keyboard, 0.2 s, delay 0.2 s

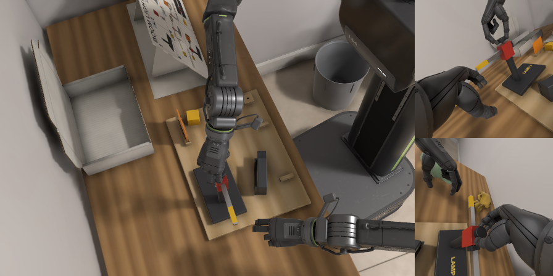R -49 1076 460, 0 100 2, -33 1 -94, 20, tips 12 22 104, 19 55 105, 4 54 105, -8 36 47, -18 35 42. L 70 1140 340, -30 92 24, 95 31 1, 52, tips 13 -7 104, 20 -71 105, 5 -72 105, -9 -34 55, -18 -33 50. Base. Camera 1289, -6 89 46, 100 7 0

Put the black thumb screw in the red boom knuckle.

R> s1 e26 x15 L> x1
